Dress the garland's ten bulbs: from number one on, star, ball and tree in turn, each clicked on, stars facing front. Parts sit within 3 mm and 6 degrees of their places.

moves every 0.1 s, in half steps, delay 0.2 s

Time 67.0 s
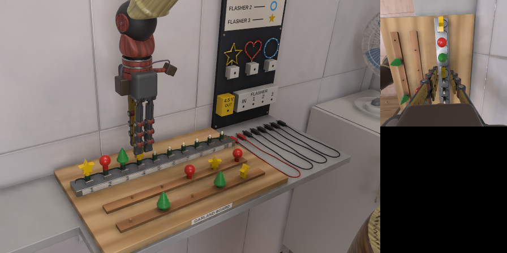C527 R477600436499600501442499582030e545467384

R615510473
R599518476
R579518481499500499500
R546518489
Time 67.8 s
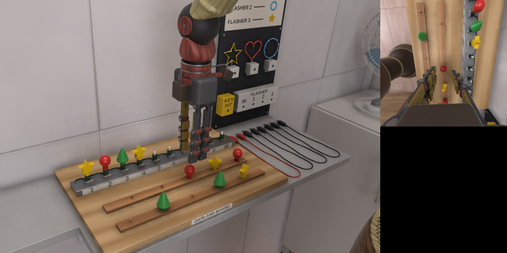C527 R508602428499600500442499582040e560455380

hold
hold
R501532499
R500562500
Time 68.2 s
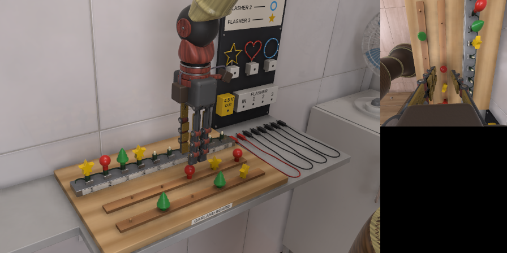C527 R508602428500600500442499582040e560456380

R503566500
R501538501
R506516498
hold
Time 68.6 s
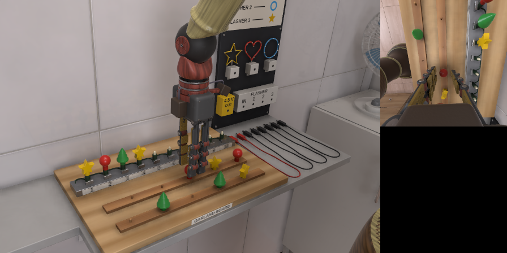C527 R507612429500600500442500582040e556461384

hold
R500496500500500500474
hold
hold
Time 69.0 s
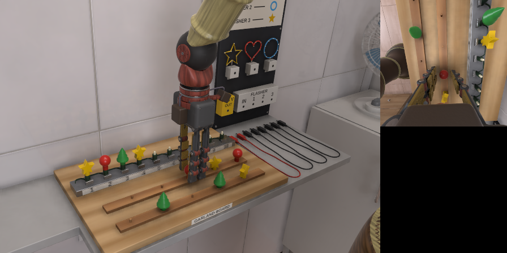C527 R508615428500600500442500582040e555462384

hold
hold
hold
hold
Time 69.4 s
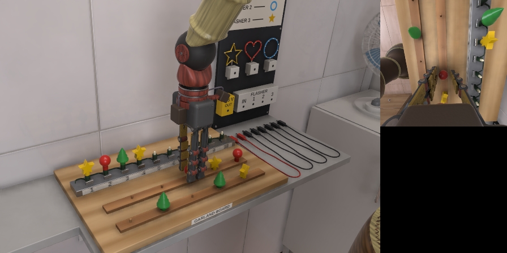C527 R507615429500600500442500582034e555463385

hold
hold
hold
R503496497501500501490
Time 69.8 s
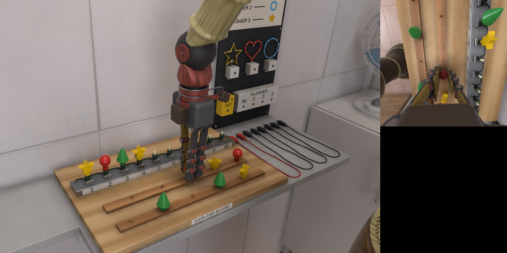C527 R507615428500600500442500582022e555463385

Re488498513
hold
hold
R503498500
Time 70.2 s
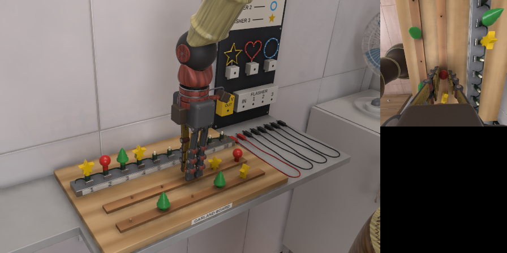C527 R507614428499600501442499582022e555462385

hold
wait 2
R501474499
R499448501
R476426516
